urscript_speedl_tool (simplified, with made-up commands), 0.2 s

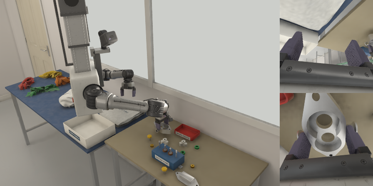R 102 1096 1653, 0 100 0, -72 0 -69, 77. L -155 983 1948, -5 94 -34, 92 -9 -39, 94. Base. Camera 1173, -3 45 89, 100 6 0

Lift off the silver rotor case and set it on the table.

right: speedl(in_tool([-0.010, -0.009, 0.111, 0.00, 0.00, 0.00]), a=5)
right: rq_move(77)
left: speedl(in_tool([0.000, 0.000, 0.000, 0.00, 0.00, 0.00]), a=5)
left: rq_move(0)
set_base([0.000, 0.000, 0.00])
